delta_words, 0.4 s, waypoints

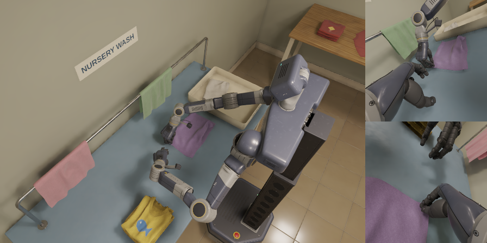R -40 1393 920, 6 100 7, -65 9 -75, 0, tips 15 42 125, 24 47 125, 7 52 126, -9 41 57, -21 40 52. L -58 1325 749, 15 95 27, 9 26 -96, 62, tips 15 -8 124, 24 -85 125, 6 -86 125, -10 -40 66, -21 -39 59. Base. Camera 2218, 2 79 61, 100 -3 0

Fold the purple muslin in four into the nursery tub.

R left 1 up 43 near 4t502517494i498495498m499491496r499503499l500502499 L right 0 open 1t500500500i500500500m500500500l501500500 B500500500
